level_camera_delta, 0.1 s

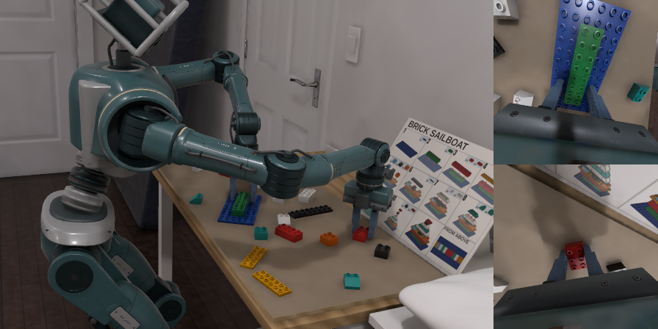R 326 619 1309, 0 100 1, 87 0 -50, 31. L 21 612 1478, 0 100 0, -99 0 14, 46. Base. Camera 650, 2 33 94, 100 -5 0

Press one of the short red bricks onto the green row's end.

R497468500500500500490 L499478502500501500500
